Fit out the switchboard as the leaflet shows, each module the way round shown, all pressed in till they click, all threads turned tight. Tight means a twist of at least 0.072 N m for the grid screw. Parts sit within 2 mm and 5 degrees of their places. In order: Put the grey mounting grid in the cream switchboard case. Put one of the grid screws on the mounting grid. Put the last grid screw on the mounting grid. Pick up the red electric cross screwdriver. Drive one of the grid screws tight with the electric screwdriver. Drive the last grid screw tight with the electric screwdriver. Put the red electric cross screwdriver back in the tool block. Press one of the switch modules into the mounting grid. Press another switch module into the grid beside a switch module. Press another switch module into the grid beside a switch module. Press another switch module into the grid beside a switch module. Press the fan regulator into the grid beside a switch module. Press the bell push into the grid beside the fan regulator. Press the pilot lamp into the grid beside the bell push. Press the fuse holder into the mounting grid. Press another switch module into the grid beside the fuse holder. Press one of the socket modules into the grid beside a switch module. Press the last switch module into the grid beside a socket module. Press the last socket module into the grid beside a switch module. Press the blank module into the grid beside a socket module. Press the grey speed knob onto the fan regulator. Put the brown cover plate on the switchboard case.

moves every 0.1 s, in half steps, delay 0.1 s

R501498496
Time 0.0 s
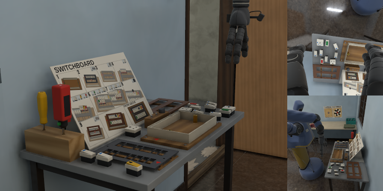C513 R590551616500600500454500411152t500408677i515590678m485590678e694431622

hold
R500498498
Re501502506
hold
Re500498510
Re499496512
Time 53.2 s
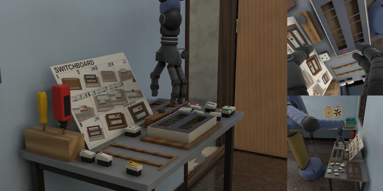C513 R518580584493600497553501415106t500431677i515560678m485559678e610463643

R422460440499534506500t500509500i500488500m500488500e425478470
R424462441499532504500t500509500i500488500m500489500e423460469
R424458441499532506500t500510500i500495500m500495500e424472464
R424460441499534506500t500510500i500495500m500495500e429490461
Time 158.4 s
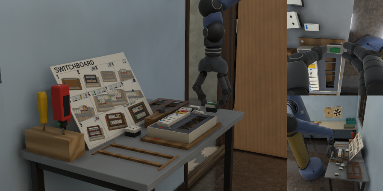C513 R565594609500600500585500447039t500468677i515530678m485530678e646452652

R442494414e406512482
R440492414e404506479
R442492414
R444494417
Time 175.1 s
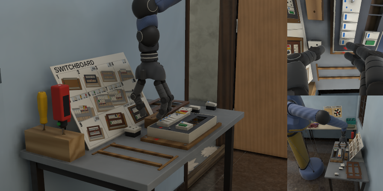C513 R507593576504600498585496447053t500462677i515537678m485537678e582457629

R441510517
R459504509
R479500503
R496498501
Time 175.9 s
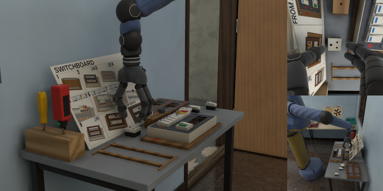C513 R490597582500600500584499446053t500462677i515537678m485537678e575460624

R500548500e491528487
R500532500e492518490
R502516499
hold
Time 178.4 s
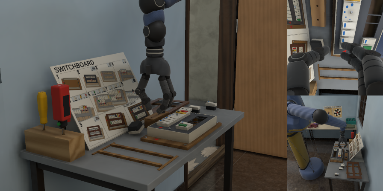C513 R513589580499600501586501448028t500475675i515524676m485526677e591454635

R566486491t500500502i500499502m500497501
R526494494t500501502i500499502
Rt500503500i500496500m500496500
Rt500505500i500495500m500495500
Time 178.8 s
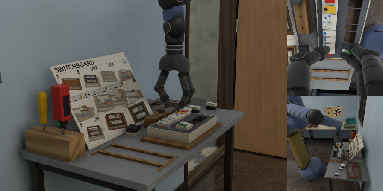C513 R526587578499600500586501448026t500475676i515523678m485523678e600452640

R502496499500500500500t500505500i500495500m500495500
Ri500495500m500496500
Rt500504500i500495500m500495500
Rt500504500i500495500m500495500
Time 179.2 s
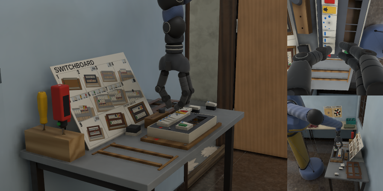C513 R527587578500600500586500448015t500481676i515518678m485518678e600452640

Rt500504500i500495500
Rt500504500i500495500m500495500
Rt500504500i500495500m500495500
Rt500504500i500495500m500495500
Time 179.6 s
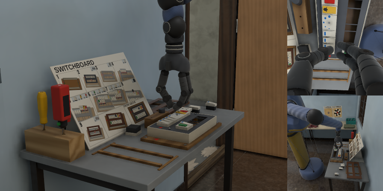C513 R526587578500600500586500448005t500485676i515512678m485513678e600452640

R494500499500508502500t500490500i500511500m500510500
R481502502500520502500t500481500i500520500m500520500
R466506504500534502500t500477500i500524500m500524500
R453508505499548504500t500484500i500518500
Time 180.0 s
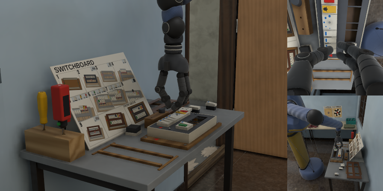C513 R525587579499600500582501442016t500480677i515517678m485518678e600453640

R447510508499558506500
R446510510499560506500e486522490
R445510507499560506500i500501500e480524487
R443508507499560506500e477526484
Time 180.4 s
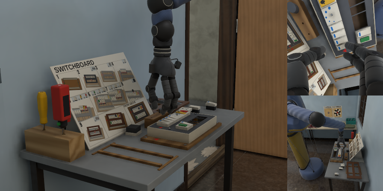C513 R513590581496600500552502415048t500464677i515535678m485534678e596458637

R445510507501560506500e479528485
R445510507501560506500e476530482
R451512507501554506500e477530482
R459516507501544506500e477526482
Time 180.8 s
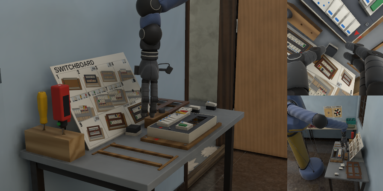C513 R502592583493600501515502401049t500464677i515535678m485535678e591463634

R472524504501530504500e485526486
R485530501501516502500
R494526499501506502500
R499512498
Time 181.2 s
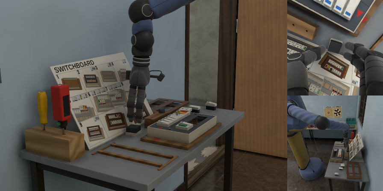C513 R494597584491600503485502401049t500464677i515535678m485535678e587468631

hold
hold
hold
R500520498500502500500
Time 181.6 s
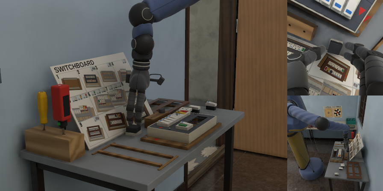C513 R494600584490599504484502401049t500464677i515535678m485535678e587469630

R500544498
R500546498
R500532498
R502516499
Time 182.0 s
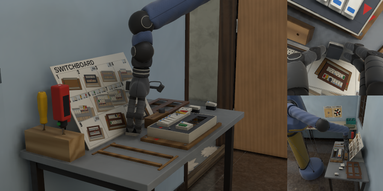C513 R493608584491599504483502402049t500464677i515535678m485535678e586474629

hold
hold
hold
Rt500504500i500495500m500496500
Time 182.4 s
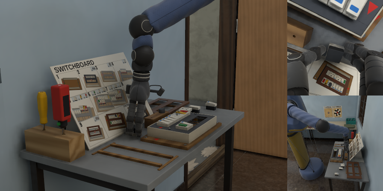C513 R493610585490599504483502402049t500464677i515535678m485535678e586475628

Rt500505500i500494500m500495500
Rt500505500m500495500
Rt500505500i500495500m500495500
Rt500501500i500498500m500499500
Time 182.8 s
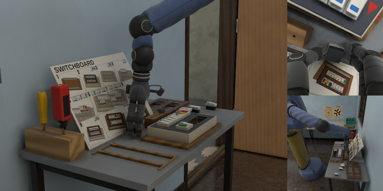C513 R493610585490599504483502402039t500469676i515530678m485530678e586475628

Rt500504499i500496499m500496499
Rt500508498i500494498m500494498
Rt500510497i500493498m500492498
R501494496t500508498
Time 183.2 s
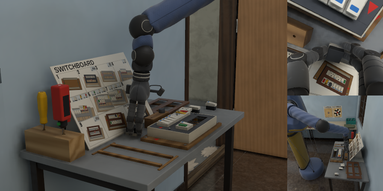C513 R493610585490599504483502402033t500471676i515525677m485529678e586475628

R501482496t500508498i500496499m500490498
R500468498
R500460498m500489497e497480503
R500458498e495478503
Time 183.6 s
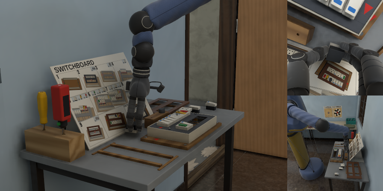C513 R493606584490599504483502402030t500473676i515520676m485530678e587474629

R500460498t500506499m500490498e497480503
R501470496m500491498
R501482496t500505499i500501501
Rt500504499m500492498
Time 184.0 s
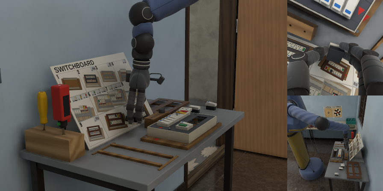C513 R494600584490599504483502402030t500473676i515520676m485530678e587469631

R500496498t500503499i500502501m500493498
Rt500502500i500503501m500494499
R500492498500502498500t500501500i500503501m500495499
R504472501500504498500
R509454504497506497500t500501499i500502500m500496499
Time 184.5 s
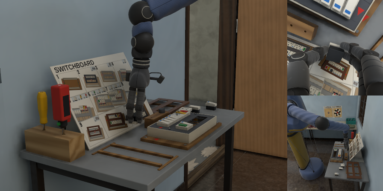C513 R494599585491599504482502402033t500471677i515523677m485530678e587468630

R523454514492514492500
R540466524487522487500
R552480533482530481500t500504499i500499500m500494499
R559492537478536478500t500507498i500497499m500492498
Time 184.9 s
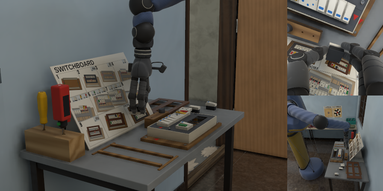C513 R497591587495600501475499403034t500471677i515524677m485530678e591465634

R563498540476538478500t500510497i500494498m500490497e537500519
R564498542477540476500e533482518
R564498542477540476500e535492517
R564498542476538478500t500507499i500500501m500491498e537502517
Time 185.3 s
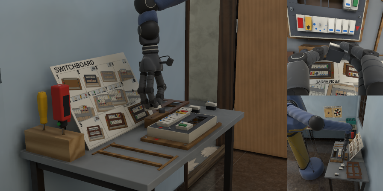C513 R512590596509598482446490417030t500472676i515520676m485529678e600463639

R566498542476538480500t500506499i500501501e543498518
R566498542476538482500t500505499m500491498e547498519
R568498543473538483500t500504498i500502500m500492498e561510519
R568498543472538487500t500502499i500503500m500494498e572524519
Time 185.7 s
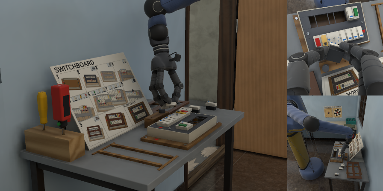C513 R526590605515591461423487438030t500473676i515520677m485530678e611462643

R569498545469540491500t500501500i500503501m500494499e582524519
R572500544469540493500t500503500m500493499e591530515
R570500541469538499500t500506498i500499500m500492498e600540513
R570500541469538501500t500508498i500497499m500491498
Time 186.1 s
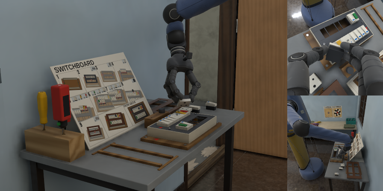C513 R540589614507579439407483467033t500471677i515523677m485529678e630467648

R571500539469538503500t500507498i500498499m500492498
R568500541468538505500t500505499m500493498
R569500539468538507500t500504499i500501500m500494498
R569502537470540507500t500503500i500502501m500494499
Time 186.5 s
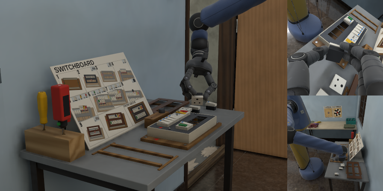C513 R555589623486563423403478499031t500472676i515521676m485529678e654473650

R571502537470540507500e603520490
R567504537471536508500t500503499e590512486
R557518530476532507500t500503499m500495499e569518488
R546536523480526506500t500502499i500501500e544528486
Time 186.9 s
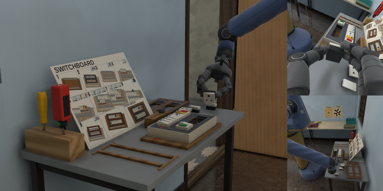C513 R567590631465546419407477527032t500471677i515523677m485529679e677476648

R528544511487516503500m500496499e513534489
R514544503494508501500i500502501
R503526497
R501508496t500503499m500495498
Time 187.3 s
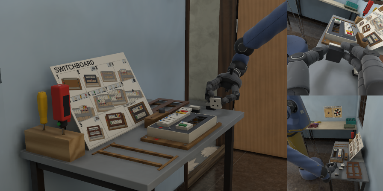C513 R575597635452535420413480544033t500471677i515523677m485529679e682481646

Rm500495499
Ri500499499m500496499
Rt500504499m500495499
hold
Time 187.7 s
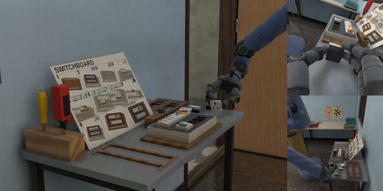C513 R575600635451535420413480545034t500471677i515525678m485529678e682482645

R499496498t500505499i500499500m500494499
R497496497t500506499i500498500m500493499
hold
Rt500504499i500499500m500494498
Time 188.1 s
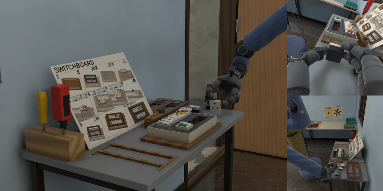C513 R574600635451535420413480545032t500472677i515523677m485529679e682482645

R501498496t500503499i500501500m500494498
Rt500502499i500502500m500495498
R501500496498502501500t500501500
R502506499495502505500i500502500m500496499
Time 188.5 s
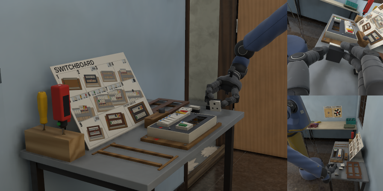C513 R574600635451534420413480545033t500471677i515523677m485529678e682482645

R502510499492500506500t500503499i500501500m500495499
R502514499490500506500t500505499i500499500m500494499
R502514499490500506500t500506498
R500514498490500508500i500498500
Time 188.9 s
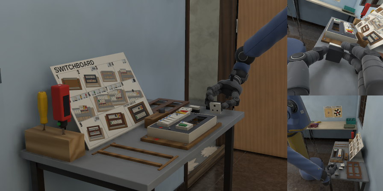C513 R575603635449527418414479547033t500471677i515524677m485529678e680487644

R500512498492500506500
R501512496495500503500t500503499m500494499
R502510499498502501500i500501500
R501504496t500502500m500495499
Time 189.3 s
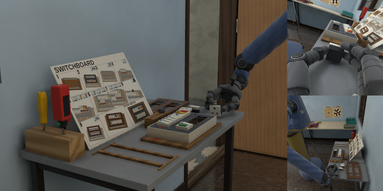C513 R575606636448521417415478548032t500471677i515522677m485529679e676492643

Rt500502500
hold
Ri500501500
Rm500496499
Rt500502499
R502496499
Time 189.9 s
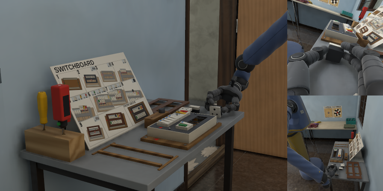C513 R575607636448521417415478548034t500470677i515524677m485529679e676493642

hold
Rt500504499i500499500m500495499
Rt500506498i500498499m500493498
Rt500507498i500497499
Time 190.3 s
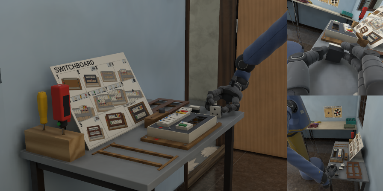C513 R575607636448521417415478548034t500470677i515524677m485529679e676493642

Rt500505499i500498500m500494499
Rt500501500i500500501m500498500
Rt500498500i500503501m500501500
Rt500497500i500504500m500502500
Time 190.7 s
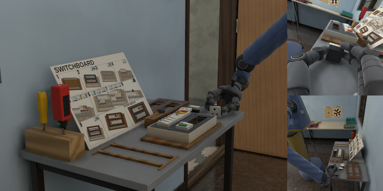C513 R575607636448521417415478548033t500471677i515522677m485530679e676493642

Rt500496500i500505500m500503500
Rt500496500i500505500m500504500
Rt500493500i500510500m500506499
Rt500495500i500509500
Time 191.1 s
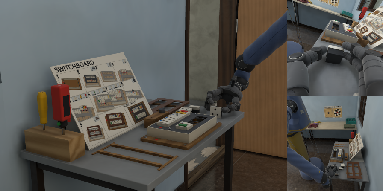C513 R575607636448521417415478548042t500466677i515528678m485533679e676493642

hold
Rm500501500
hold
R504482501
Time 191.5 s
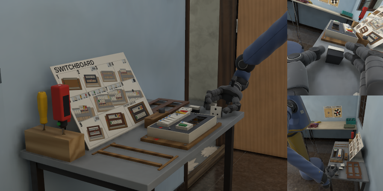C513 R575607636448521417415478548051t500462677i515535678m485537678e676493642

R508466508
R508462510505500497500
R505468505512498493500
R501478496522498487500
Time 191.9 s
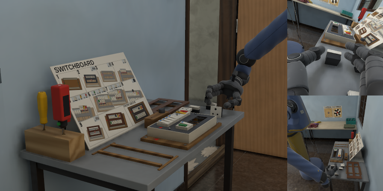C513 R576601638448524418415478548052t500462677i515536678m485537678e679489644

R498486491531500481500
R496488489539500474500
R495486488544500471500
R495488488548498470500e516442510
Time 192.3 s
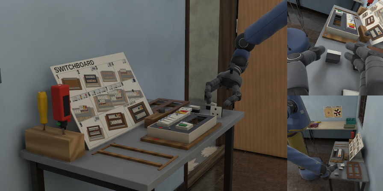C513 R575599637454551427412481543052t500462677i515536678m485537678e686477646

R495490486548498470500
R493490486548498470500
R494492484546498470500
R493490486547500468500
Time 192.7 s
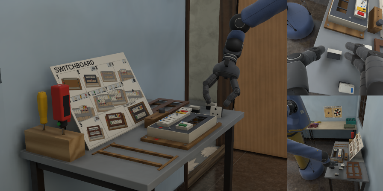C513 R575599635469581451408486536052t500462677i515536678m485537678e689466648

R494492484547500468500
R492494484549498468500
R490496481548498470500e423512511
R492496484546500470500
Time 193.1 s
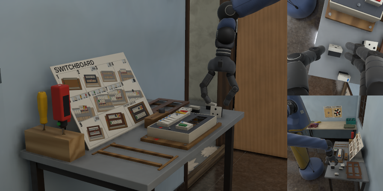C513 R574598633489598482406495533052t500462677i515536678m485537678e683465649

R492496484544500471500
R493496486535498475500
R495498488525498481500
R498500491515500489500
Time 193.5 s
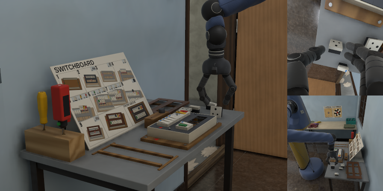C513 R573598632504600508405501532052t500462677i515536678m485537678e664469651

hold
hold
hold
hold
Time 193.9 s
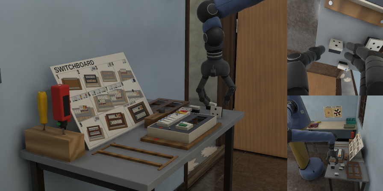C513 R572598631509599515405504532052t500462677i515536678m485537678e659471650

R500514498500496500500
R500530500500492500500
R500538500
R500538498
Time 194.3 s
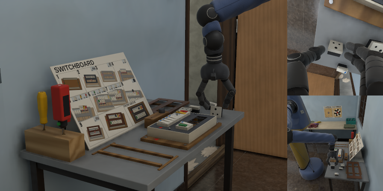C513 R572602632509598515404504528052t500462677i515536678m485537678e658472650

R501532496
R501520496
R503510497
hold
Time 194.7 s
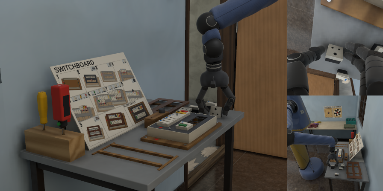C513 R572609632509598515404504528052t500462677i515536678m485537678e656476649

R500496498
hold
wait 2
Rt500505500i500496501m500495500
hold
